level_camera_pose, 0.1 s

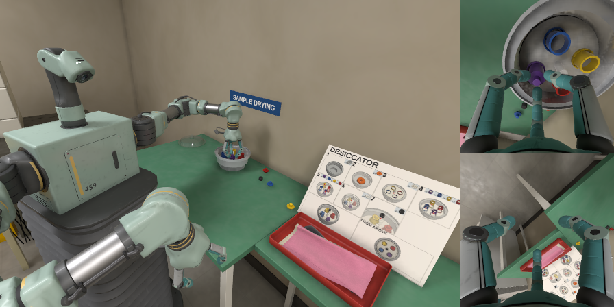R -60 480 379, 18 92 35, 44 -39 81, 80, tips 0 -48 147, 41 24 147, -42 24 147. L 26 526 1073, 1 100 2, -18 -1 98, 27, tips 0 22 146, 18 -11 146, -20 -11 146. Base. Camera 616, 1 44 90, 100 -3 0
R485620345518592535544461581080t500500500i500500500m500500500 L506631518501600502482499598027t500500500i500500500m500500500 B500500500

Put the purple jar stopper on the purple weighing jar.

L506631518501600502482499598030t500501500i502499501m500499501
